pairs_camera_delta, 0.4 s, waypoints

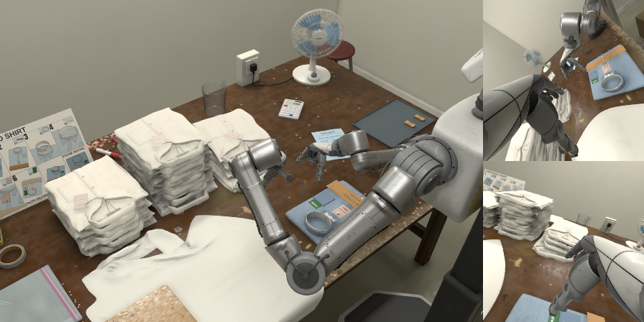R 248 31 1774, -34 78 52, -54 -61 58, 70, tips 9 -8 134, 16 109 135, 7 47 80, -11 44 71. L 92 56 1513, -20 64 74, -48 59 -64, 104, tips 9 10 133, 25 -112 135, 6 -113 135, -11 -113 131. Base. Camera 1373, 0 -76 -65

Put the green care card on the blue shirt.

R: position x=-1 y=-33 z=-28 rotation rx=+0.1 ry=+0.2 rz=-0.2 grip=+1 thumb thumb_x=+0 thumb_y=-2 thumb_z=-1 index index_x=+0 index_y=+2 index_z=-1 middle middle_x=+0 middle_y=+0 middle_z=+0 ring ring_x=+0 ring_y=+0 ring_z=-1 | L: position x=+0 y=+0 z=+0 thumb thumb_x=+0 thumb_y=+0 thumb_z=+0 index index_x=+0 index_y=+0 index_z=+0 middle middle_x=+0 middle_y=+0 middle_z=+0 ring ring_x=+0 ring_y=+0 ring_z=+0
